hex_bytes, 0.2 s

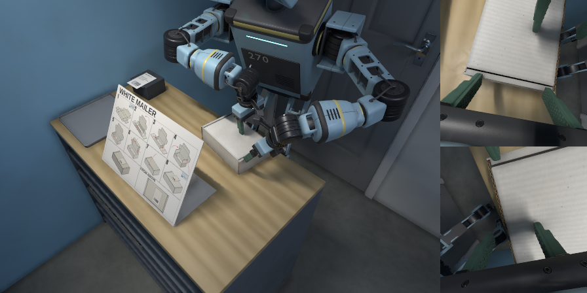R 99 749 859, 10 99 8, -79 13 -61, 66. L 125 758 733, -31 86 41, 80 0 60, 100. Base. Camera 836, -1 71 71, 100 2 0

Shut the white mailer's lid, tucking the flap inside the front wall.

7FF8078358008008005F6800800800800800800168800800800
